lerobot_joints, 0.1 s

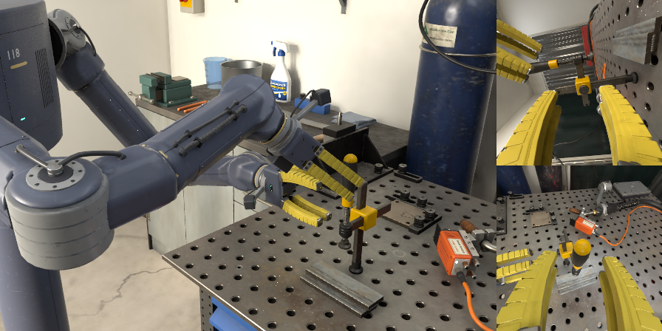R joints 78 39 -78 107 -153 71 28, 731 -120 240, 70 32 -64, 43 -90 3, 71. L joints 27 17 -37 96 -147 19 -107, 708 -10 137, 75 -66 3, 8 5 -100, 66. Camera 653 -954 618, -10 91 -39, 99 11 0
{"right_j1.pos": 77.9, "right_j2.pos": 39.3, "right_j3.pos": -77.6, "right_j4.pos": 106.9, "right_j5.pos": -153.5, "right_j6.pos": 71.4, "right_j7.pos": 27.6, "right_grip.pos": 64, "left_j1.pos": 27.1, "left_j2.pos": 16.6, "left_j3.pos": -36.8, "left_j4.pos": 96.4, "left_j5.pos": -147.3, "left_j6.pos": 18.9, "left_j7.pos": -106.7, "left_grip.pos": 60}

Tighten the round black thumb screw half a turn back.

{"right_j1.pos": 80.3, "right_j2.pos": 43.0, "right_j3.pos": -76.9, "right_j4.pos": 113.6, "right_j5.pos": -152.4, "right_j6.pos": 75.6, "right_j7.pos": 28.0, "right_grip.pos": 64, "left_j1.pos": 25.4, "left_j2.pos": 18.2, "left_j3.pos": -35.7, "left_j4.pos": 99.7, "left_j5.pos": -147.7, "left_j6.pos": 20.0, "left_j7.pos": -106.3, "left_grip.pos": 59}
